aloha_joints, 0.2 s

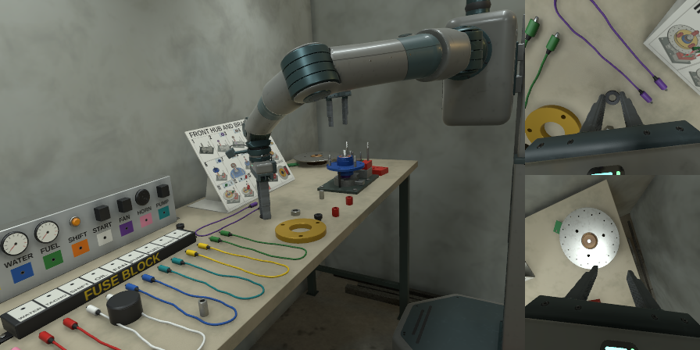R joints 106 47 -111 97 -80 80 77, 631 -310 184, 0 0 -100, -50 -86 0, 69. L joints 89 63 -112 100 -95 67 -97, 557 443 13, 0 0 -100, 71 -71 0, 34. Torso joints 709. Base. Camera -61 1304 394, 56 -79 -24, -82 -56 -9
[1.547, 1.105, -1.955, 1.751, -1.659, 1.170, -1.689, 0.27, 1.847, 0.817, -1.932, 1.687, -1.404, 1.396, 1.348, 0.54, 0.709, 0.000, 0.000, 0.000]

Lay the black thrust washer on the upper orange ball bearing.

[1.557, 1.109, -1.951, 1.756, -1.653, 1.183, -1.690, 0.19, 1.847, 0.817, -1.932, 1.688, -1.404, 1.396, 1.349, 0.54, 0.709, 0.000, 0.000, 0.000]
